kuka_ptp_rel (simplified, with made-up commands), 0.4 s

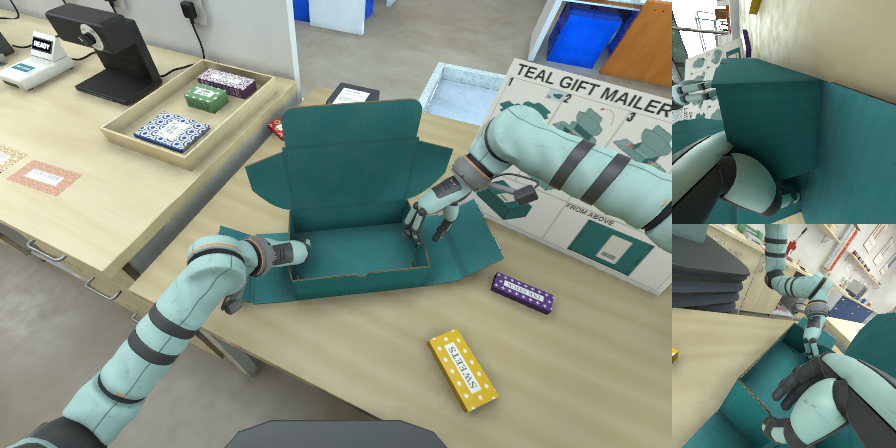R joints 64 56 -57 87 142 -90 -30, 462 -163 90, -23 0 -97, -12 99 3, 18, tips 13 24 104, 18 55 105, 4 55 105. L joints 20 22 -26 116 47 -70 -38, 483 84 21, 67 8 -74, -12 99 0, 0, tips 11 -32 104, 17 -41 104, 1 -43 105. Torso joints 231. Base. Head 0 45. Camera 145 -1 547, 60 0 -80, 0 -100 0

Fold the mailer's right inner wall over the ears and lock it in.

R: PTP_REL {A1 -7.93, A2 7.09, A3 11.28, A4 -4.63, A5 9.64, A6 0.14, A7 -14.05}
R: GRIP(18.8)
R: SET_index({index_x -0.1, index_y 1.2, index_z 0.0})
